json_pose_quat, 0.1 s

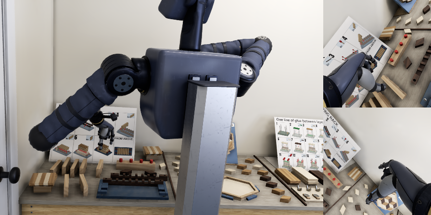R 453 -166 1252, 0 0 -100, 100 0 0, 72, tips 15 -12 123, 15 105 124, 6 44 75, -10 40 69, -21 38 62. L 478 157 992, 0 0 -100, -69 72 0, 47, tips 15 -5 124, 15 -89 125, 6 -43 74, -10 -40 66, -21 -39 60. Base. Camera -812 469 1491, 89 -40 -22, -39 -92 9
{"right": {"position": [0.453, -0.166, 1.252], "rotation": [0.000, -0.707, -0.707, 0.000], "gripper": 0.072, "thumb": [0.015, -0.012, 0.123], "index": [0.015, 0.105, 0.124], "middle": [0.006, 0.044, 0.075], "ring": [-0.010, 0.040, 0.069], "little": [-0.021, 0.038, 0.062]}, "left": {"position": [0.478, 0.157, 0.992], "rotation": [0.001, -0.373, 0.928, 0.000], "gripper": 0.047, "thumb": [0.015, -0.005, 0.124], "index": [0.015, -0.089, 0.125], "middle": [0.006, -0.043, 0.074], "ring": [-0.010, -0.040, 0.066], "little": [-0.021, -0.039, 0.060]}, "base": [0.000, 0.000, 0.000]}

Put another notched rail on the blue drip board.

{"right": {"index": [0.015, 0.106, 0.124], "ring": [-0.010, 0.040, 0.066], "little": [-0.021, 0.039, 0.060]}, "left": {"position": [0.478, 0.158, 0.992], "rotation": [0.001, -0.373, 0.928, 0.001], "thumb": [0.015, -0.004, 0.124], "little": [-0.021, -0.039, 0.059]}}
